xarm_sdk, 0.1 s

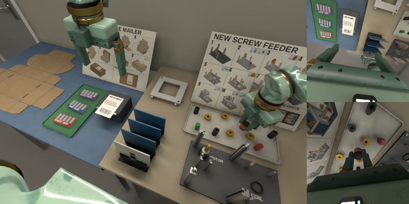R 536 -169 911, 1 0 -100, -76 -66 -1, 25. L 394 293 1134, 0 0 -100, 0 -100 0, 110. Base. Camera 133 31 1383, 59 26 -76, 39 -92 0
right.set_servo_cartesian([536.1, -168.7, 910.7, -179.6, -0.5, -49.0])
right.set_gripper_position(190)
left.set_servo_cartesian([393.9, 293.2, 1133.8, 179.9, 0.1, 0.1])
left.set_gripper_position(850)
base.move(0.0, 0.0, 0.0)

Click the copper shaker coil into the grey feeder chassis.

right.set_servo_cartesian([477.9, -186.3, 933.2, -180.0, 0.1, -57.0])
right.set_gripper_position(0)
left.set_servo_cartesian([393.6, 293.0, 1134.0, 180.0, 0.0, 0.1])
